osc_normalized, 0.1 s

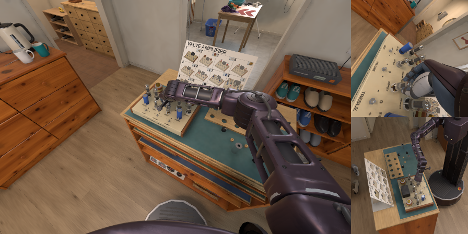R 587 85 117, 12 -16 -98, 76 65 -1, 11, tips 13 25 105, 21 49 106, 5 49 106, -9 36 47, -18 35 42. Base. Head 5 52. Camera 127 5 615, 61 5 -79, 8 -100 0

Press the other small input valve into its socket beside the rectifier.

[0.002, 0.000, -0.003, 0.006, 0.019, 0.018, 1.00, 0.000, 0.000, 0.000, 0.000, 0.000, 0.000, 0.000, 0.000, 0.000, 0.000, 0.000, 0.000, 0.000, 0.000, 0.000, 0.000, 0.000, 0.000, 0.000, 0.000]
